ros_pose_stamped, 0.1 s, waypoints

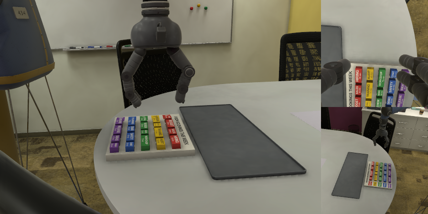R 663 -465 200, 0 0 -100, -99 -11 0, 80, tips 0 -52 177, 15 50 178, -15 50 178. Base. Camera 691 -1073 359, -4 96 -29, 100 3 -3
pose: {position: {x: 0.6631, y: -0.4653, z: 0.1998}, orientation: {x: 0.746, y: -0.666, z: -0.001, w: 0.000}}
gripper: {position: 0.0795}
thumb: {thumb_x: 0.0000, thumb_y: -0.0518, thumb_z: 0.1765}
index: {index_x: 0.0152, index_y: 0.0503, index_z: 0.1778}
middle: {middle_x: -0.0152, middle_y: 0.0502, middle_z: 0.1779}
base: {forward: 0.0000, left: 0.0000, turn_left: 0.000}

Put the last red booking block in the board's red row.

finished: true
